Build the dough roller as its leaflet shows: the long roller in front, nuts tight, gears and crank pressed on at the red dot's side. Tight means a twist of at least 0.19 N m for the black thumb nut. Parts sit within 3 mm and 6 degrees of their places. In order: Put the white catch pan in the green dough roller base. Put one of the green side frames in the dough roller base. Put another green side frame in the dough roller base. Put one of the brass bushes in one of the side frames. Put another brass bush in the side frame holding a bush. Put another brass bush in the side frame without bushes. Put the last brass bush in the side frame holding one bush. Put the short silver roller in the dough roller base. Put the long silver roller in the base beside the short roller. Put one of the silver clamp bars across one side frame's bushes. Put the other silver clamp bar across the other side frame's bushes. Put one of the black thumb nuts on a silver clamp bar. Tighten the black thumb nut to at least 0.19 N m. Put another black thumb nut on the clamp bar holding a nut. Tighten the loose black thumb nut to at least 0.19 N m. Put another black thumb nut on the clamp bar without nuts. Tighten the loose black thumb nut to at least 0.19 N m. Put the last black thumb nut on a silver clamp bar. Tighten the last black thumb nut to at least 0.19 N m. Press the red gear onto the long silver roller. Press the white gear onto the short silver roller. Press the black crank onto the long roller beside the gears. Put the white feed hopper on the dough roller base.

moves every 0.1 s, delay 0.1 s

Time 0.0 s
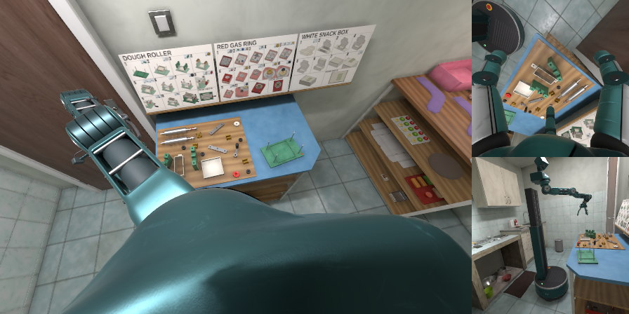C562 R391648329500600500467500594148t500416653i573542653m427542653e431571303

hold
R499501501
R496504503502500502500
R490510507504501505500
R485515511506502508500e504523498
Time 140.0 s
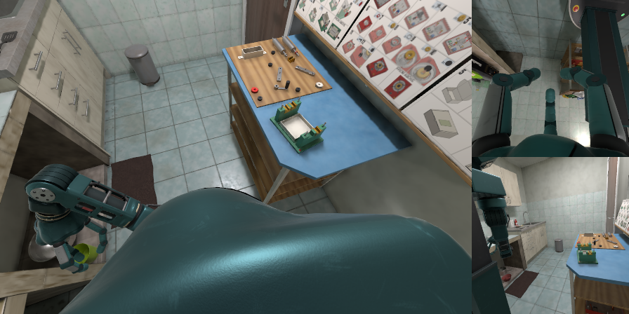C561 R397635247521576439597474500039t500472653i524514652m476514652e448630264

B536500499
B541500499
B546500498
B551500498
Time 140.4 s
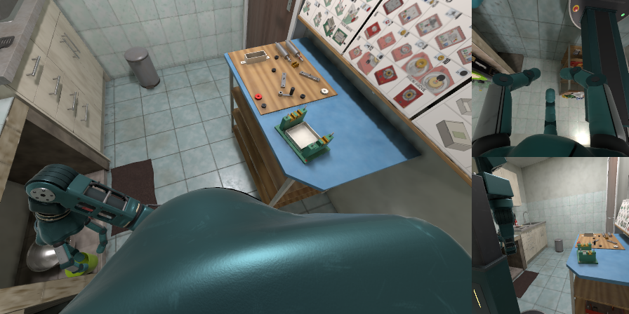C561 R397635247521576439597474500039t500472653i524514652m476514652e448630264

B556500498
B559500499
B562500499
B566500498
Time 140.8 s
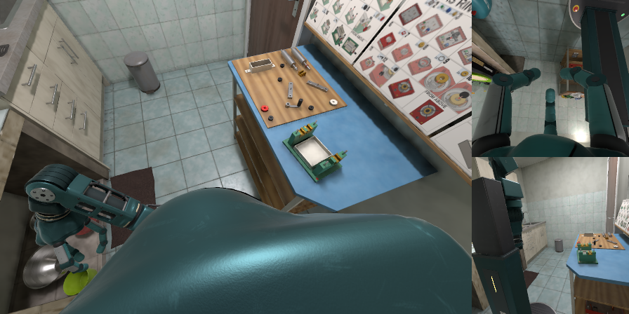C562 R397635247521576439597474500039t500472653i524514652m476514652e449629264

B569500498
B572500498
B574500498
B576500498
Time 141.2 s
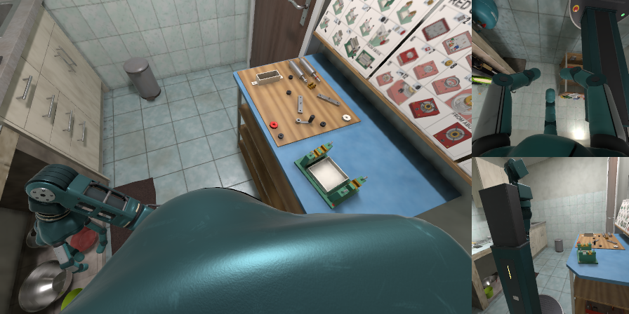C562 R397635247521576439597474500039t500472653i524514652m476514652e448629264

B577500498
B578500498
B579500498
B579500498
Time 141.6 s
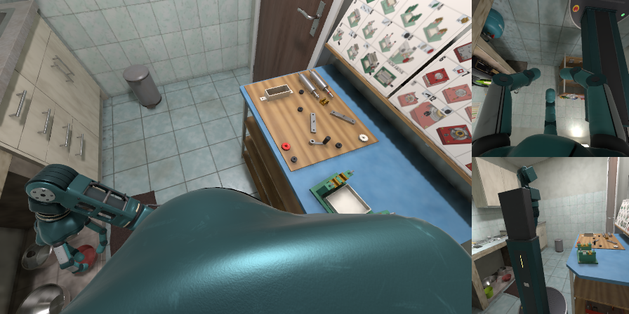C562 R397635247521576439597474500039t500472653i524514652m476514652e448629264

B579500498
B577499498
B576499498
B575500499
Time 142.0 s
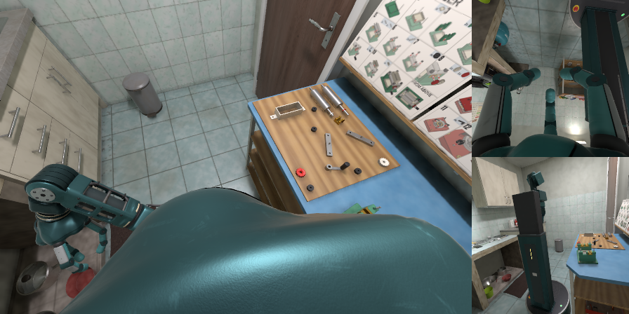C562 R397635247521576439597474500039t500472653i524514652m476514652e449629264

B574500500
B571500499
B568500498
B564500499
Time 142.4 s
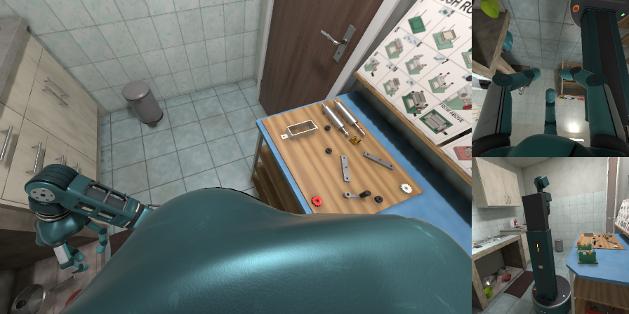C562 R397635247521576439597474500039t500472653i524514652m476514652e449629264

B561500498
B557500498
B553500498
B549500499
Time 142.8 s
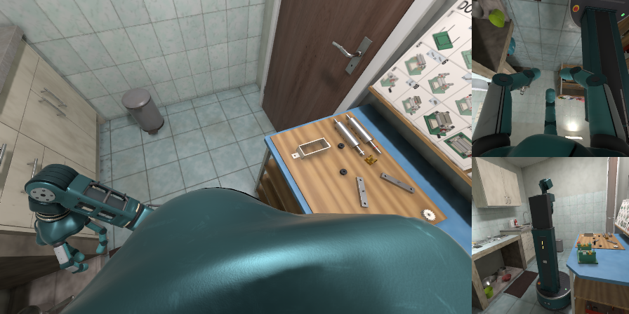C562 R397635247521576439597474500039t500472653i524514652m476514652e449629264

B544500499
B539500499
B534500499
B528500499
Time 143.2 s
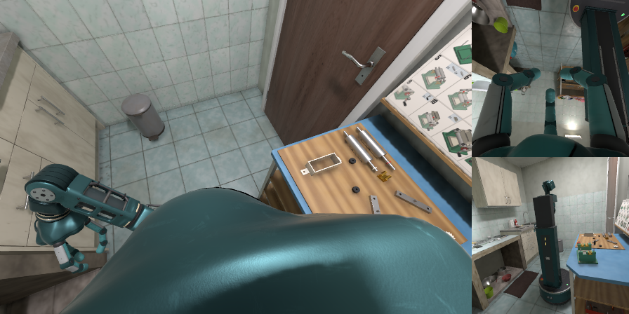C562 R397635247521576439596474500039t500472653i524514652m476514652e449629263

B522500500
B517500500
B512500500
hold
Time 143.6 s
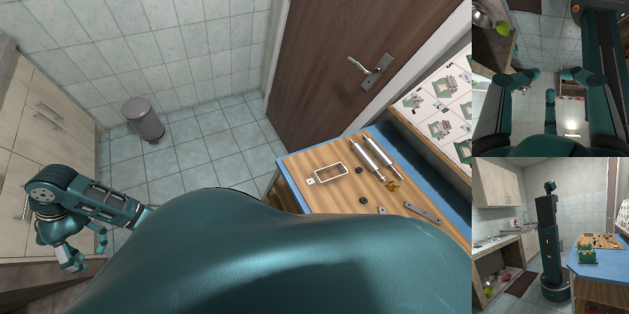C562 R397635247521576439597474500039t500472653i524514652m476514652e449629263

B501500498
B500500493
B500500486
B500500478
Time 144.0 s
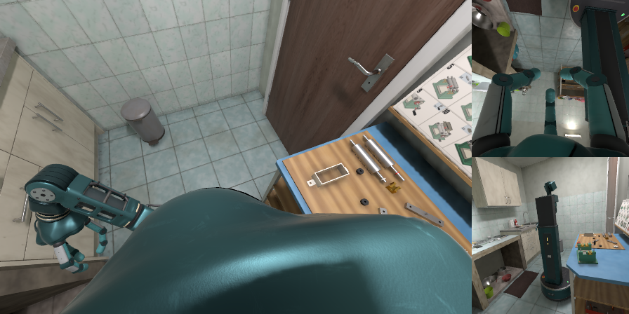C561 R397635247521576439597474500039t500472653i524514652m476514652e449629264

R500500502 B500500470
B500500463
B500500457
B500500452
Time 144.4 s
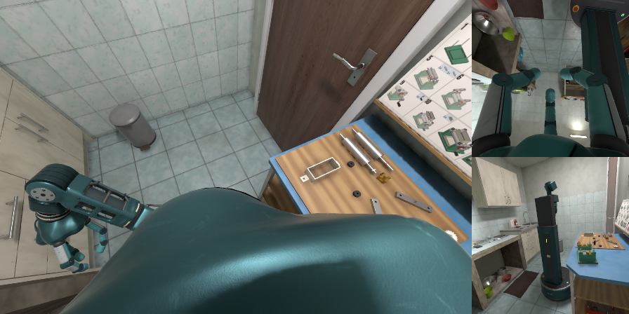C562 R397635247521576439597474500039t500472653i524514652m476514652e449629264

B500500446
R500500501 B500500440
B500500434
B500500430
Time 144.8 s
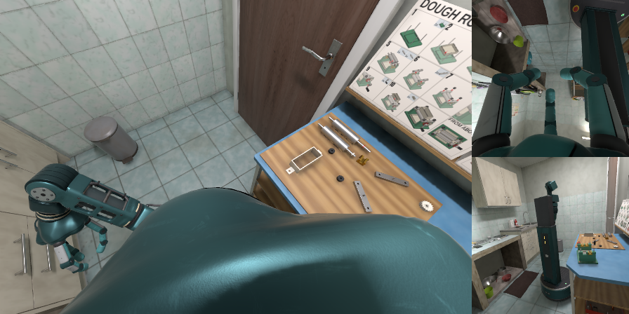C562 R397635247521576439597474500039t500472653i524514652m476514652e449629264

B500500426
B500500422
B500500418
B500500415
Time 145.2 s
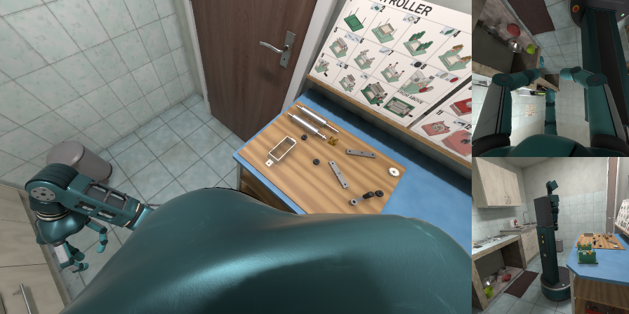C562 R397635247521576439597474500039t500472653i524514652m476514652e450629266

B500500413
B500500412
B500500411
B500500410
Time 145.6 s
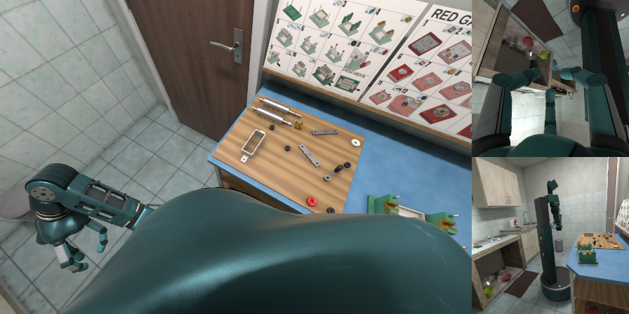C562 R397635247521576439597474500039t500472653i524514652m476514652e449629264

B500500410
B500500411
B500500412
B500500414
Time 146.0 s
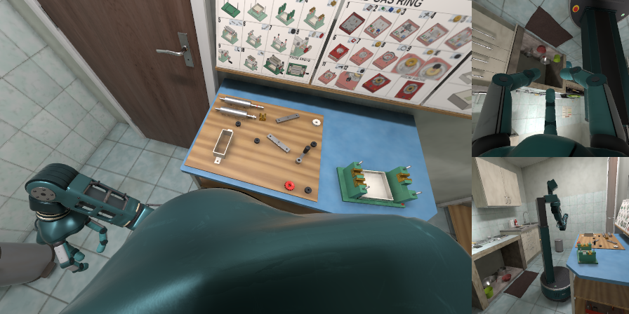C562 R397635247521576439597474500039t500472653i524514652m476514652e449629264

B500500417
B500500420
B500500424
B500500428
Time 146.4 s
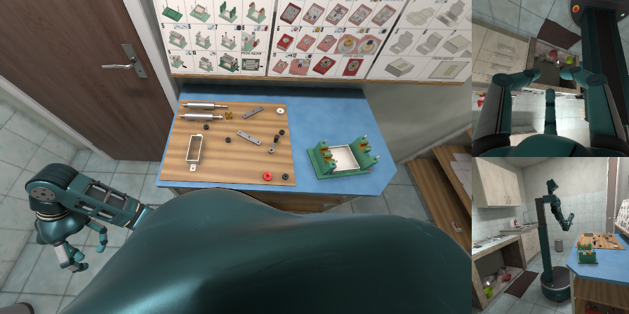C562 R397635247521576439597474500039t500472653i524514652m476514652e449629264

B500500433
B500500437
B500500443
B501500448
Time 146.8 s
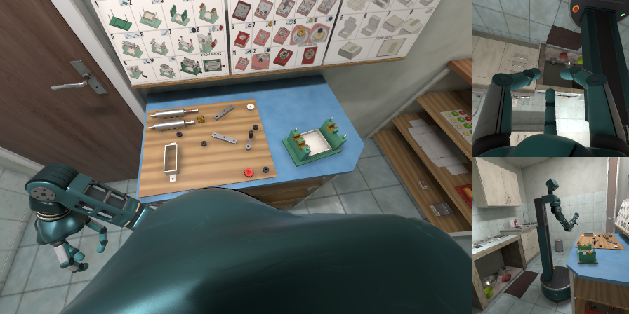C562 R397635247521576439597474500039t500472653i524514652m476514652e449629264

B501500455
B500500461
B499500469
R500500499 B500500475
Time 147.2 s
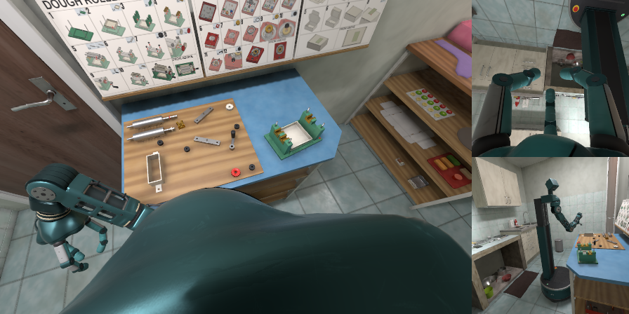C562 R397635247521576439597474500039t500472653i524514652m476514652e449629264

B500500482
R500500499 B500500489
hold
hold
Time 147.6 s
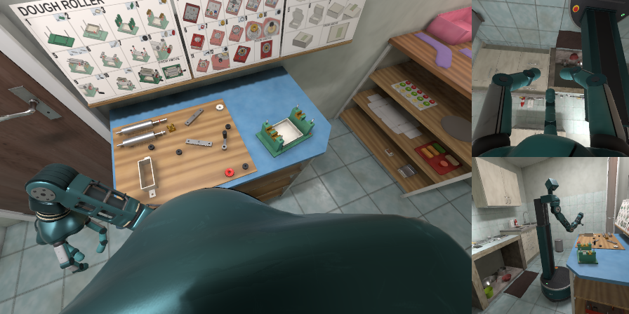C562 R397635247521576439597474500039t500472653i524514652m476514652e449629264

hold
R502500506500502500500 B500500500
R503501515500505500500
R506501526501509499500
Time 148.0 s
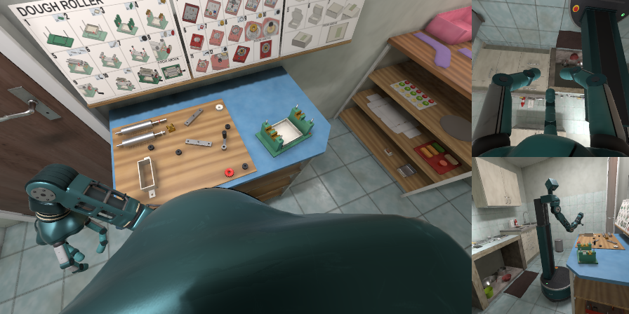C562 R397635248520576439597474500039t500472653i524514652m476514652e449630264

R508502534501511499500
R508502536501512500500
R507502535501511500500
R507502533501510499500
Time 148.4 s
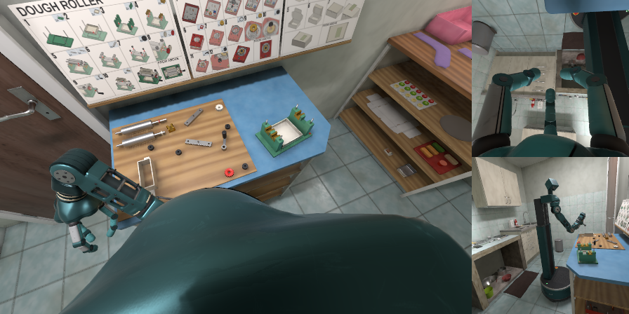C562 R400636260512577437595473486039t500472653i524514652m476514652e453631269

R507502532501510499500
R508501532501511499500
R508501533501511499500
R508501535501511498500
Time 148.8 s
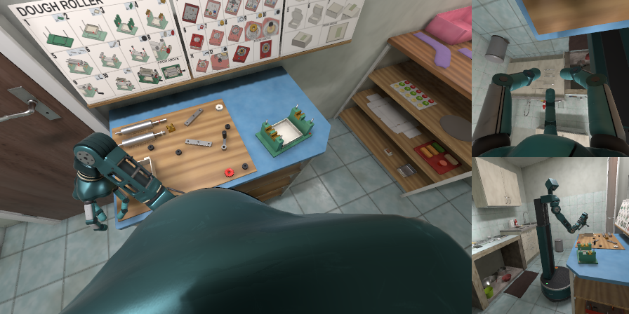C562 R402637273503577437592473471039t500472653i524514652m476514652e457631275

R508501535502511498500
R508501534502511498500
R508502532501511499500
R507502532501511499500
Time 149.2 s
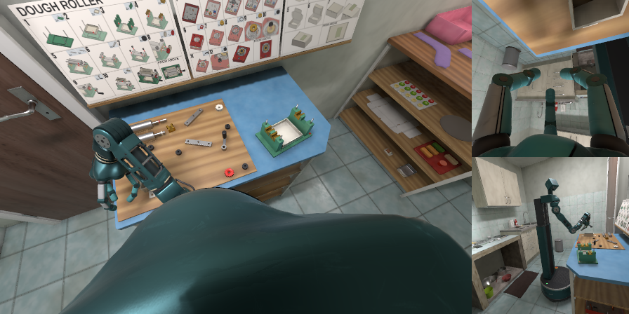C562 R406637287495578438585471456039t500472653i524514652m476514652e459630280

R507501531501510499500
R507501532502510499500
R508502533502511499500
R508502534501512499500
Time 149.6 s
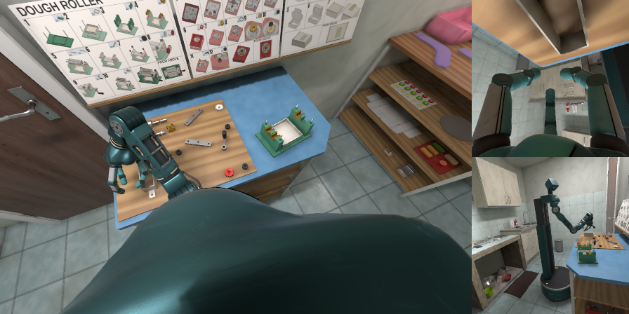C562 R408638301487579440577471444039t500472653i524514652m476514652e462628285

R508502534501512499500
R508501534502511499500
R508501533502511499500
R507502532501511499500
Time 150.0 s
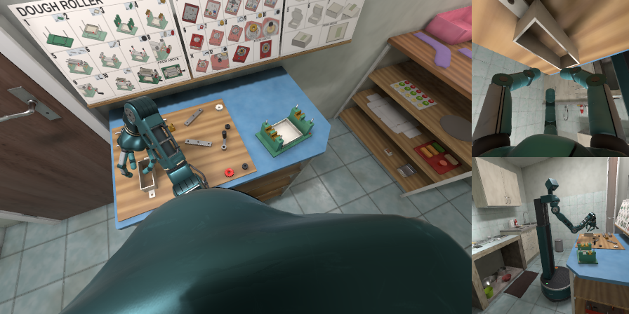C562 R411639315478580444566470431039t500472653i524514652m476514652e465626290

R507502531501510499500
R507501532502510499500
R507501532502511499500
R507501533501512499500
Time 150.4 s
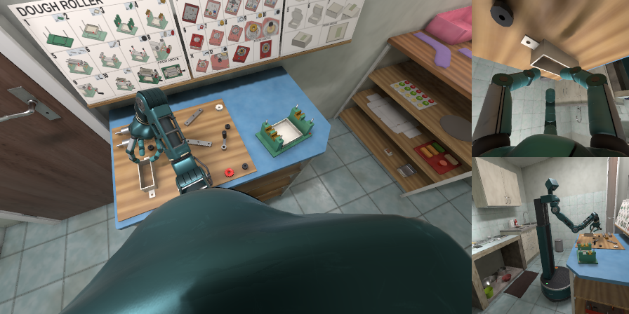C562 R414639328471581449555471422039t500472653i524514652m476514652e467624295

R508502533501512499500
R508502534502511499500
R508502534502511499500
R507501533501511499500
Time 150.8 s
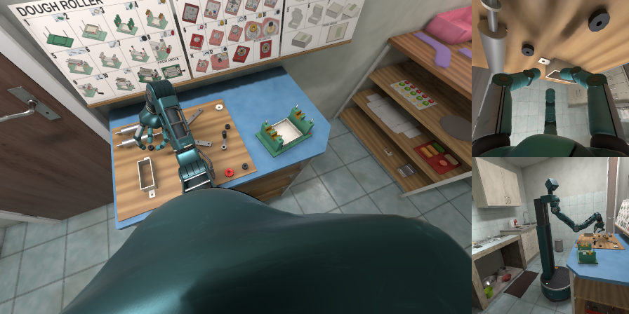C562 R417640342465582456541471414039t500472653i524514652m476514652e469620301

R507501532501511499500
R507501531502511499500
R507502531502511499500
R508502534502512499500
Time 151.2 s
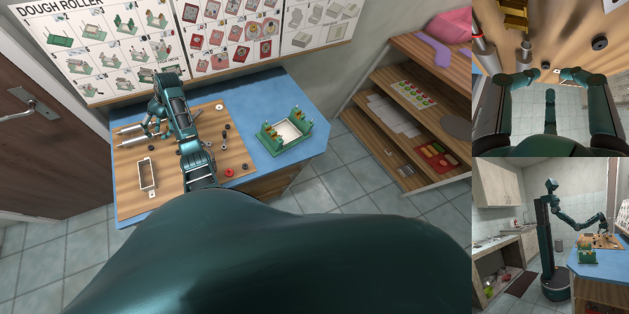C562 R420641356460583463527472408039t500472653i524514652m476514652e470616306

R508502536502512499500
R506501530501510499500
R504500520501507499500
R502500510
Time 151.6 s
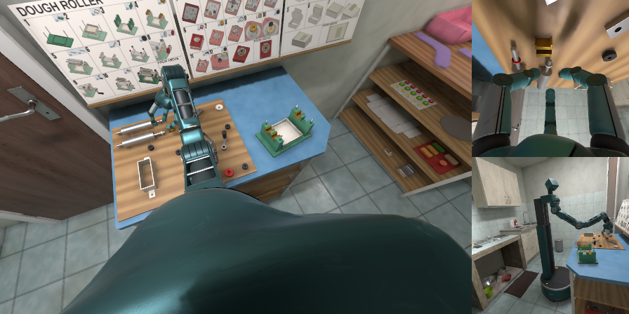C562 R423641370455584470512473405039t500472653i524514652m476514652e471610311

hold
hold
hold
hold
hold
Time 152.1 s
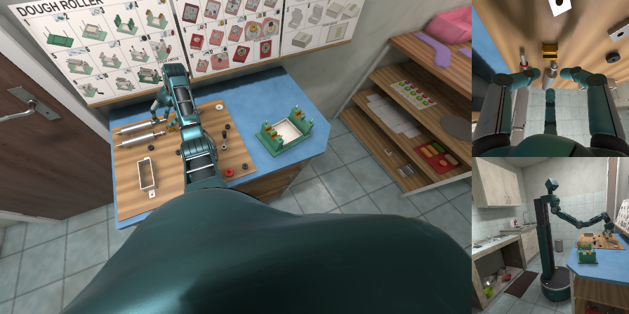C562 R424641372455585472509474404039t500472653i524514652m476514652e471609312

hold
R500505500
R500512500
R500521500500499501500
R500525500
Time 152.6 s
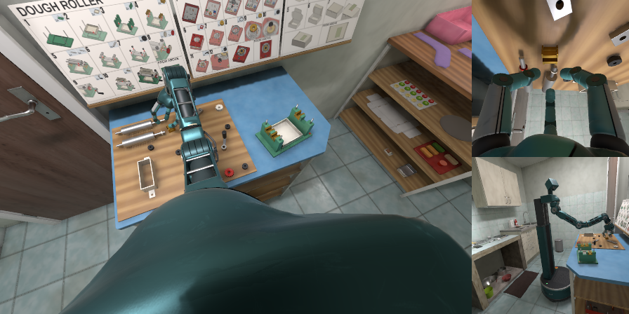C562 R423645372455585472509474404039t500472653i524514652m476514652e471609312

R501522500
R501514500
R500507500
hold
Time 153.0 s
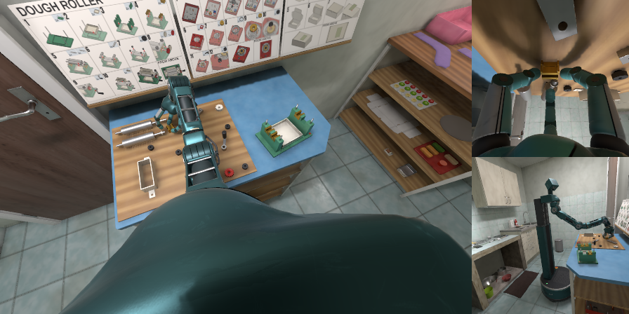C562 R424652372455585472510474404039t500472653i524514652m476514652e472611310

hold
Rt500503500i498499500m502499500
Rt500509500i493496500m507496500
Rt500502500i499499500m502499500
Rt500504498i495497498m506497498
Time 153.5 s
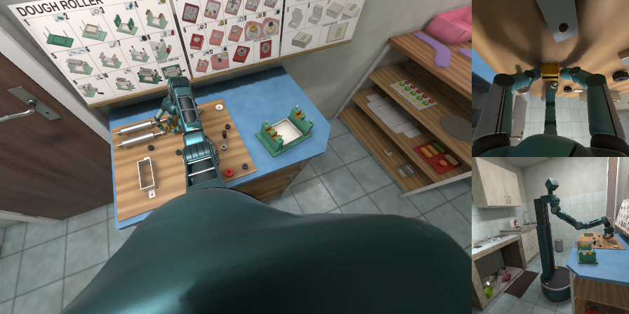C562 R423653372455585472510474404034t500476653i522513652m478513653e472612310

Rt500503498
Ri496498499
hold
hold
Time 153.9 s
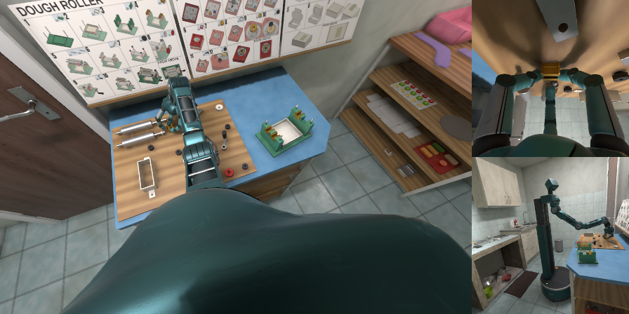C562 R423653372455585472510474404026t500478652i519511652m483510651e472612310

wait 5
Ri496498499m501499500
Rt500503499
Ri496498498
Rt500504499m501499499
Ri496497498
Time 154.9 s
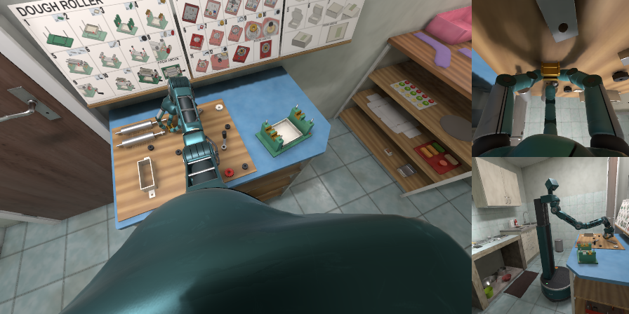C562 R423653372455585472510474404025t500478652i519511652m484509651e472612310

hold
Ri495497498m501499500
Rt500504499
hold
R500497500
R500492500t500505498i494497498m501499500
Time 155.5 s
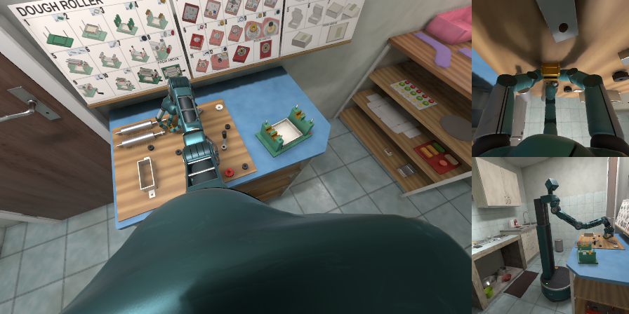C562 R423653372455585472510474404024t500478652i519511652m486508650e472612310

R504485500500501500500
R512479500500504500500
R524477500500507500500t500506498i493496497m502499499
R536481499500510500500i492495497m502499499
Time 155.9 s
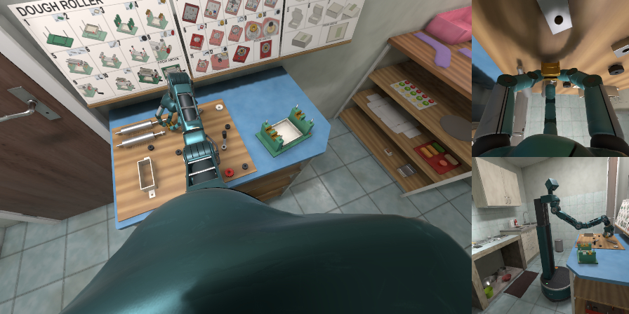C562 R425647372454585473508474404023t500479652i519511652m487508650e473612310

R542486499500512500500m502499499
R540491499499512500500t500506498
R535492500499511500500m501499500
R532492500499510500500
